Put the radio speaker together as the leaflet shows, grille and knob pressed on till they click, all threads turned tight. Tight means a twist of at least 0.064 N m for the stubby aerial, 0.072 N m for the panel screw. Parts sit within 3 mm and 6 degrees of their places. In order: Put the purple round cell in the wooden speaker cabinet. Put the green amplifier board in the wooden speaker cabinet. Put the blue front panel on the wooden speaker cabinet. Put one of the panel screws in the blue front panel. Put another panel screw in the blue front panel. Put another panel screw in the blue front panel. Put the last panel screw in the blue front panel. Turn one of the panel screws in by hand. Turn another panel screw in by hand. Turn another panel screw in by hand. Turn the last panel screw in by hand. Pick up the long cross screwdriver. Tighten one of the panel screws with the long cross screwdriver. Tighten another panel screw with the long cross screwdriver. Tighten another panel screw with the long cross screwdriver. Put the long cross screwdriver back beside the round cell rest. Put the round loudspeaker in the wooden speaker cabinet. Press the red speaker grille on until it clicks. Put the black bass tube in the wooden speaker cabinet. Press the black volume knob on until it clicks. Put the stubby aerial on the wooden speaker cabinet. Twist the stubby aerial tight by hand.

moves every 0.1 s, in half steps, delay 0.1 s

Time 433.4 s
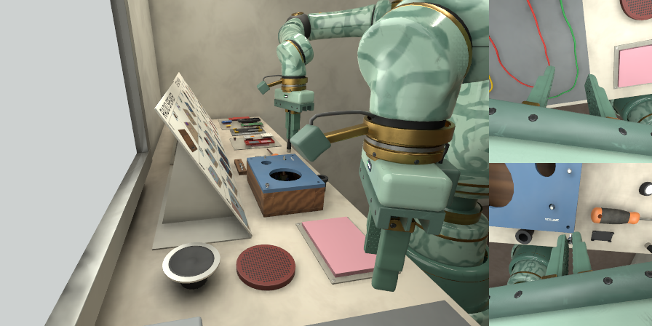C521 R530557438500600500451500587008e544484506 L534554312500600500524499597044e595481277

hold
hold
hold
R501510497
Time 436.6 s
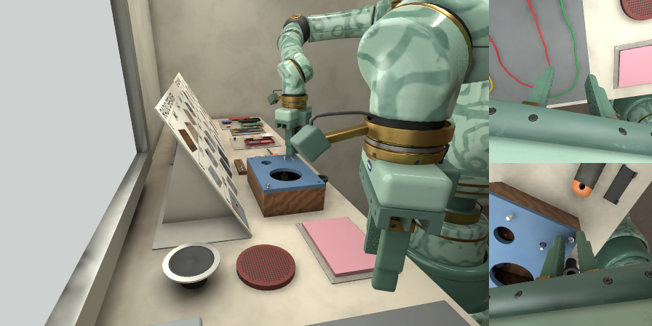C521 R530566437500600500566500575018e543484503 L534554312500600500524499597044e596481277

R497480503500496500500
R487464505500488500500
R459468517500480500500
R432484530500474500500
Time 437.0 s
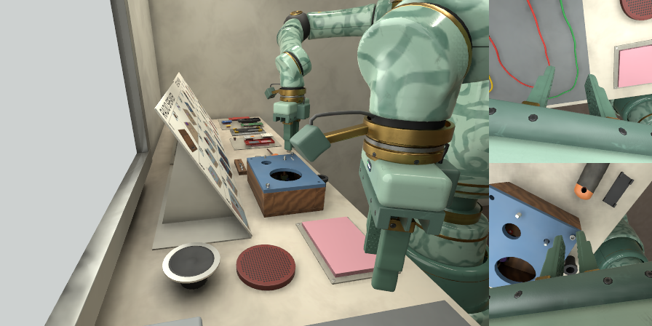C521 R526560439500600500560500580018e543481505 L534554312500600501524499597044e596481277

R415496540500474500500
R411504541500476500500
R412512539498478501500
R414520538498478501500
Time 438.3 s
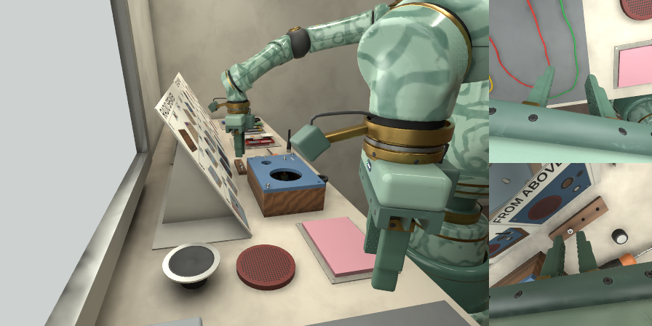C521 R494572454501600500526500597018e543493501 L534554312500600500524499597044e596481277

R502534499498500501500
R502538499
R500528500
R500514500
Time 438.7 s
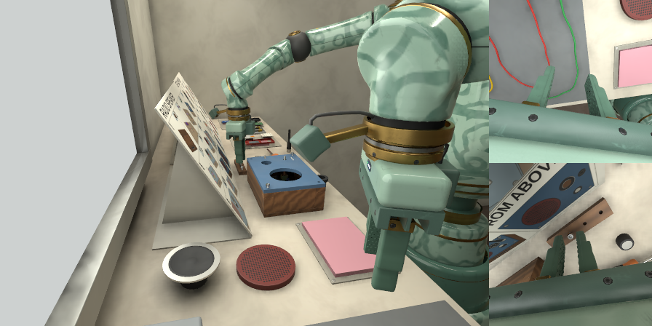C521 R494578454500600499526500597018e543498500 L534554312500600500524499597044e596481277

hold
hold
R503500501500500500482
hold
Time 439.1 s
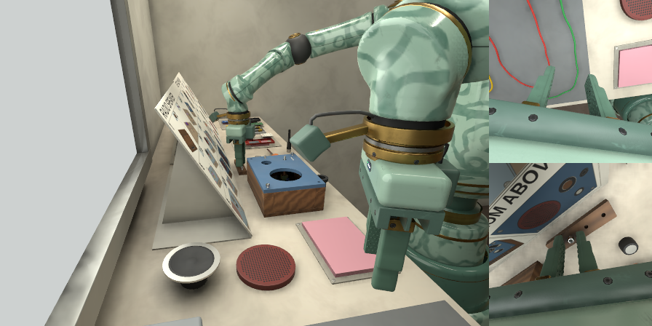C521 R494579454500600500526500597018e543498500 L534554312500600500524499597044e596481277

R500498500
hold
R500494500
R502470499
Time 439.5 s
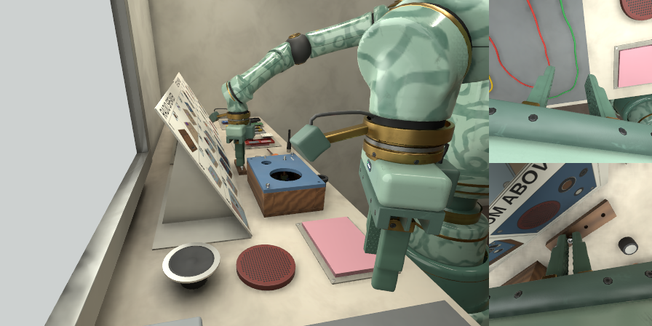C521 R494579454500600500526500597008e543498500 L534554312500600500524499597044e596481277

R503446497501494502500
R511438489500482500500
R522442474500470500500
R535450453500464500500
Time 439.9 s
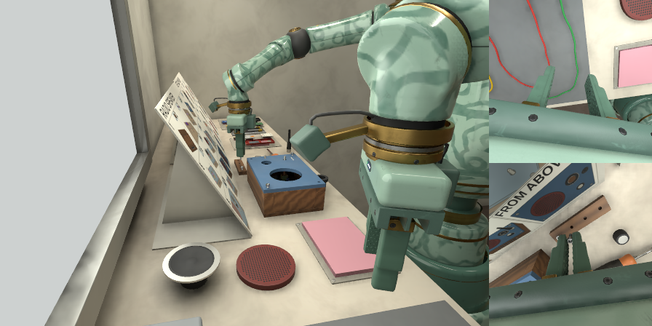C521 R495568452500600499517501599008e543491502 L534554312500600500524499597044e596481277

R548456437499464498500
R556462425501466497500
R560468421502468499500
R561476418500472500500
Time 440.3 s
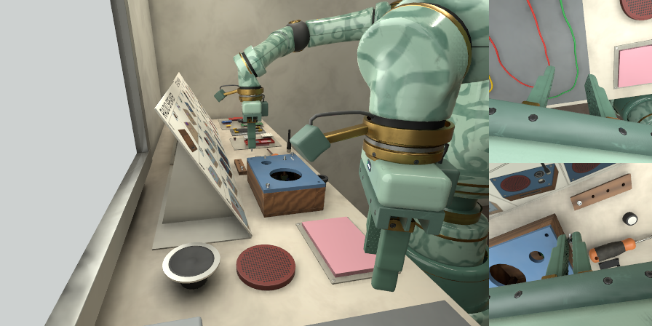C521 R504560440500600500493500600008e541488499 L534554312500600500524500597044e595481277

R563478418498472501500
R563482418499472498500
R563484418499472498500
R563486416500470500500
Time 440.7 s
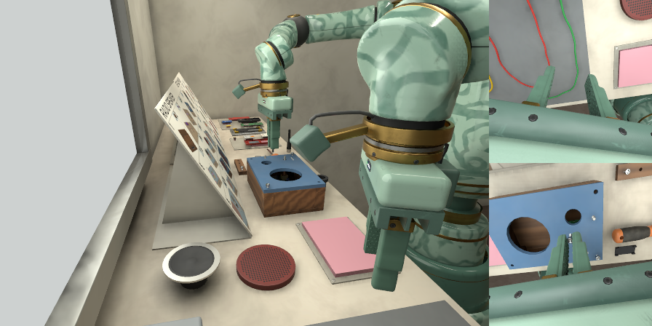C521 R517556422500600500472500596008e538485489 L534554312500600500524500597044e595481277

R561488416498470501500
R560494421498468501500
R556498427499464498500
R545504442499464498500
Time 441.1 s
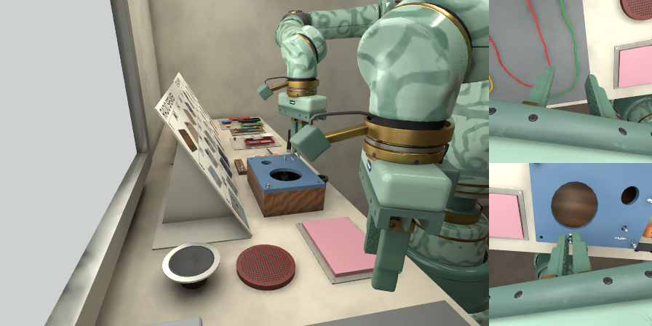C521 R530553403499600500451500587008e536484474 L534554312500600500524500597044e595481277

R531512459498466501500
R517524478498476501500
R508530492500486500500
R502520499
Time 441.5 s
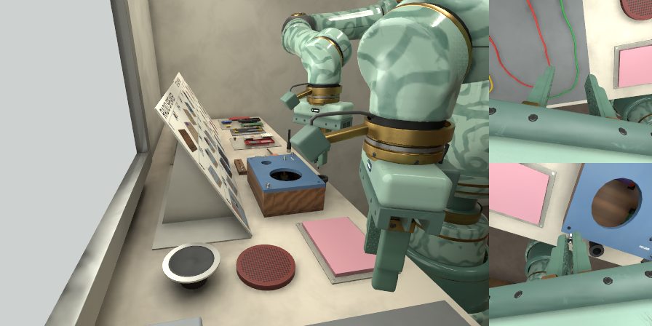C521 R537556394500600500431500573008e537488465 L534554312500600500524499597044e595481277

hold
hold
hold
R503512501
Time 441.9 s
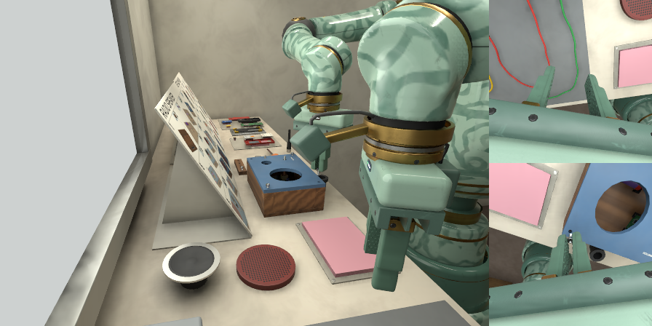C521 R537559393500600500429500571008e537490464 L534554312500600500524499597044e596481277

R505522502
R507520501
R503514501
R502510499
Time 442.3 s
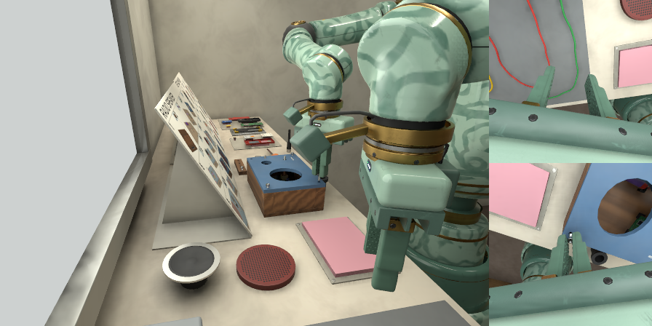C521 R538563394500600500430500571008e538492464 L534554312500600500524499597044e596481277

R500506500
R500504500
hold
hold
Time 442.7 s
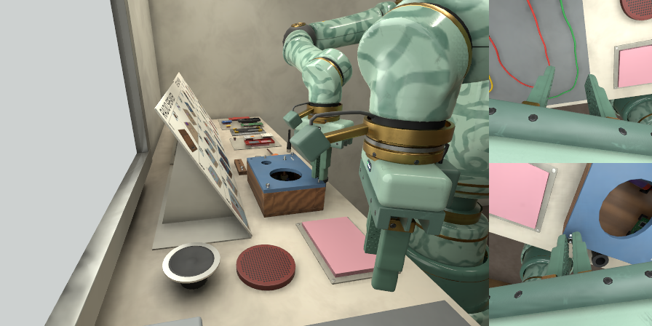C521 R538564393500600500430500571008e538493464 L534554312500600500524499597044e596481277

hold
R501502502
R500506500
R500508500
R500506500500508500500
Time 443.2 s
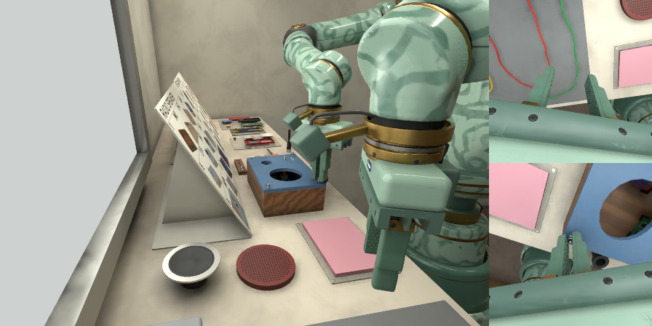C521 R538566393500600500429500571008e538494464 L534554312500600500524499597044e596481277

R501502502500546500500
R499502503500588500500
R500502500500606500500
R500502500502610499500
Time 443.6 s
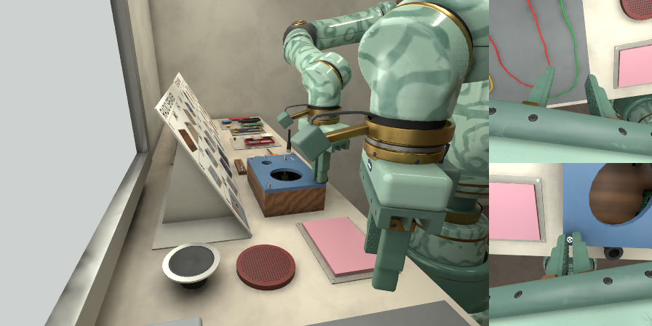C521 R538566394500600500467500594008e538492464 L534554312500600500524500597044e596481277

R500502500502610499500
R499502503500602500500e498484496
R501502502500564500500
R500500500500524500500
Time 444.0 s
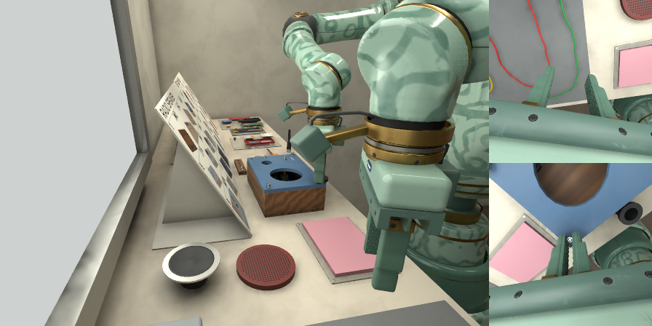C521 R538566394500600500543500590008e537487462 L534554312500600500524499597044e595481277

hold
hold
R500500500500500500510
hold
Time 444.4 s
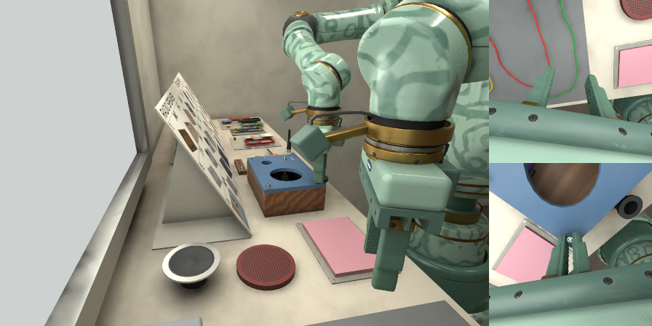C521 R538566394500600500545500589018e537487462 L534554312500600500524499597044e596481277

hold
hold
R501496502501498502500
R498478505500492500500
R490462513500486500500
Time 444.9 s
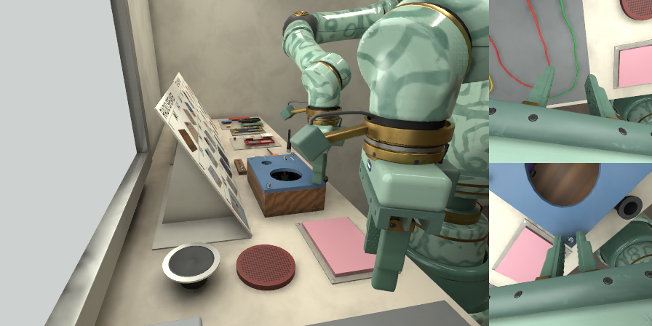C521 R538565394500600500544500590018e537487462 L534554312500600500524499597044e596481277

R470466536500478500500
R452482561500470500500
R439492577500470500500
R434498581500474500500
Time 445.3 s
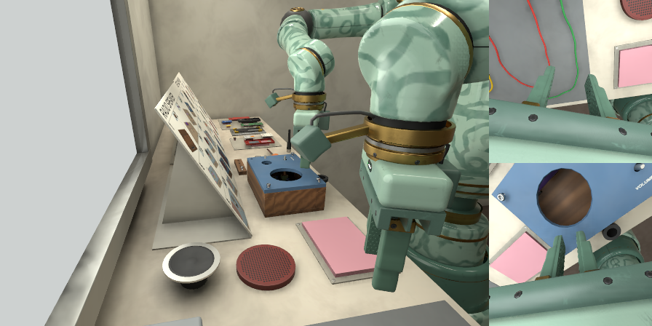C521 R528559406500600500524500597018e536484474 L534554312500600501524499597044e596481277

R433502584500476500500
R433506584500476500500
R431506585500478500500
R430508583500478500500
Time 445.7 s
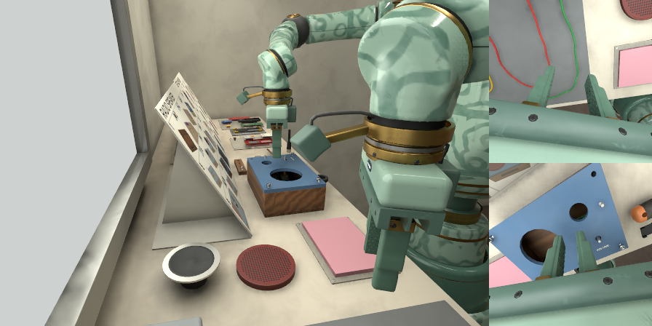C521 R513560424500600500507500600018e538486490 L534554312500600501524499597044e596481277

R432514582500476500500
R434516581501474502500
R441524576501472502500
R447530565501470502500
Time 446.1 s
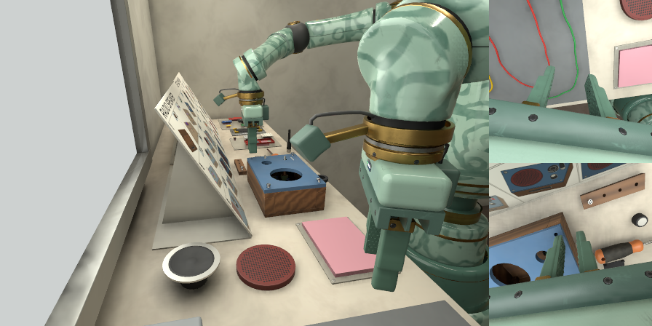C521 R499564442500600500488500599018e541491498 L534554312500600500524499597044e596481277

R467538540501476502500
R487538516500484500500
R497524503500492500500
hold
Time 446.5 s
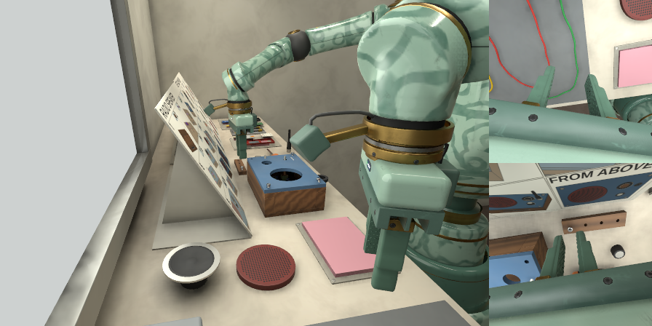C521 R495571448501600500475500597018e542495498 L534554312500600500524499597044e596481277

hold
hold
R502516499
R502534499
R502538499
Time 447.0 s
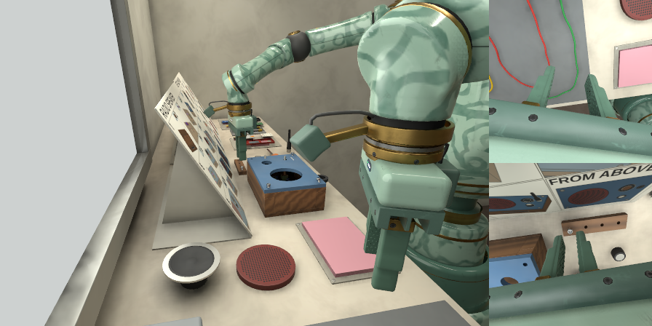C521 R495573448500600500475500597018e542497498 L534554312500600500524499597044e596481277

R501528497499498503500
R502514499
hold
hold
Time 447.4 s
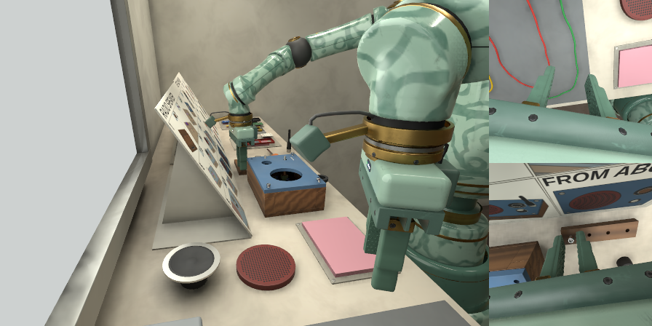C521 R495579448500600500474500597018e543501497 L534554312500600500524499597044e596481277

R500500500500500500482
hold
hold
hold
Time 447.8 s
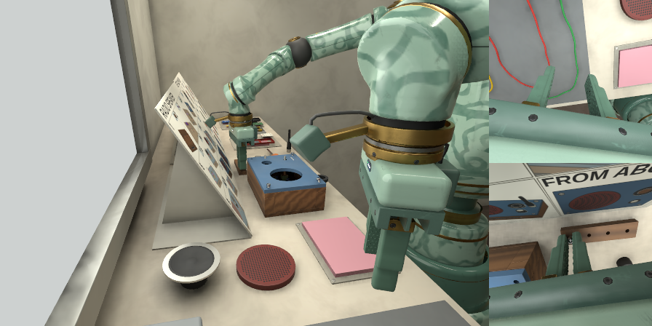C521 R495579448500600500474500597008e543501497 L534554312500600500524499597044e596481277

R500496500
R500474500
R502450499
R505430491500494500500
R509420481502486499500
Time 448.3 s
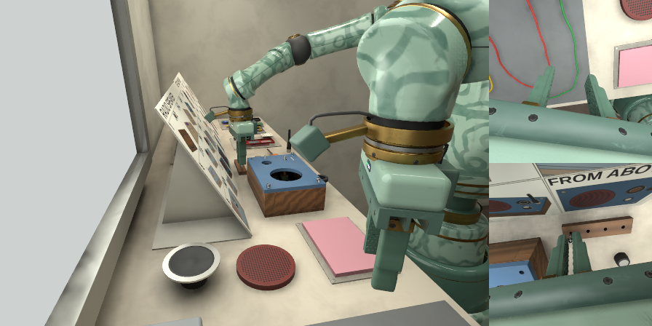C521 R495572447499600500473500596008e542496499 L534554312500600500524499597044e596481277

R517424463501482497500
R524438447499478498500
R526458444500476500500
R524480449500476500500
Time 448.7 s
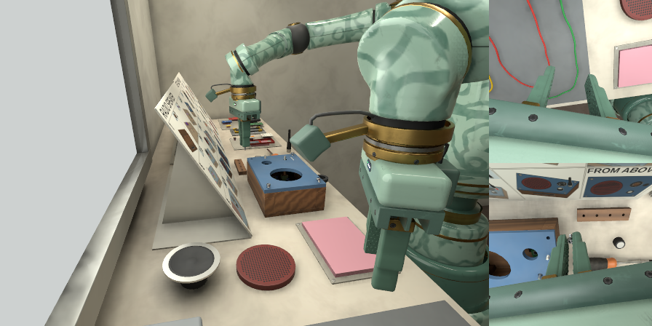C521 R498558440500600500462500592008e541489497 L534554312500600500524499597044e596481277

R515506468500484500500
R506524489500492500500
R502520499
hold
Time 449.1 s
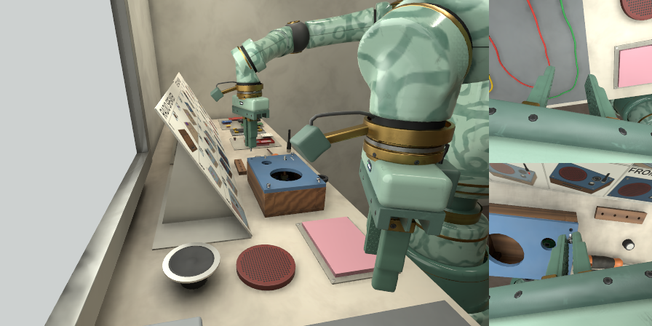C521 R501558432500600500450500587008e539490492 L534554312500600500524499597044e595481277

hold
hold
R503508501 L502500514500484500474
R503518501 L503500533500470500500
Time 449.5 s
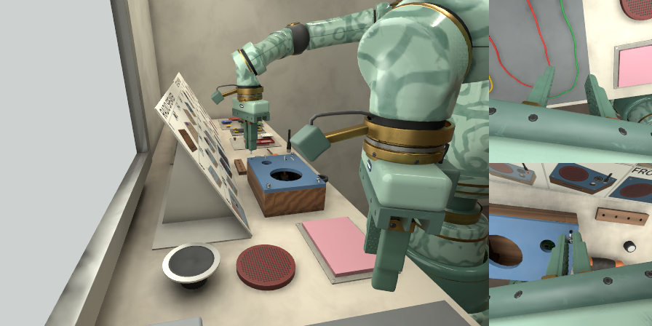C521 R501560432500600500450500587008e540491492 L534554313500600501520499598042e595481277

R503518501 L504500561500464500500
R501512502 L504498583500464500500
R501510502 L506500597500466500500
R500508500 L508500603500468500500
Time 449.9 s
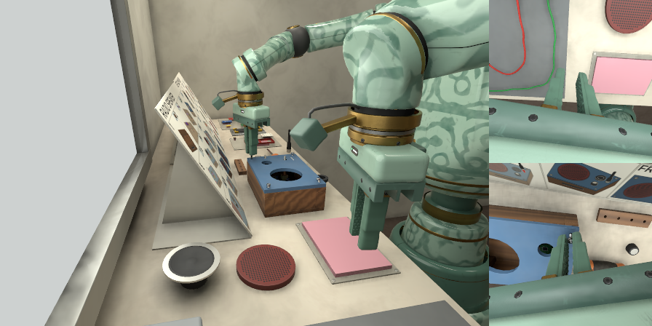C521 R502563433500600500450500587008e540493492 L535554327500600500496500600018e589481279

L508502607503470501500
L507502605503472501500e426490546
L507502605502472499500
L508502607500474500500
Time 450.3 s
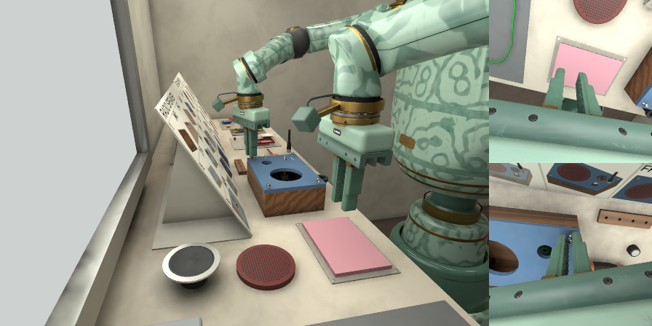C521 R501564432500600500450500587008e540493492 L537555352500600500472500596018e569479291

L508504607502474499500
L507506605503472501500
L507510605503470501500
L506514604502468499500
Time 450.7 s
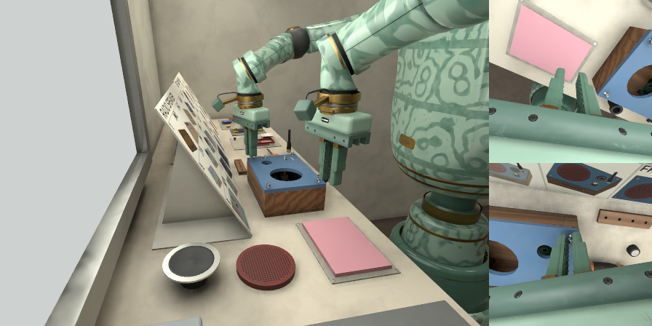C521 R501564432500600500450500587008e540493492 L539556373500600500455500589018e557478304

L506518593500466500500
L505522580501464502500
L502528553503466501500
L503528527502472499500
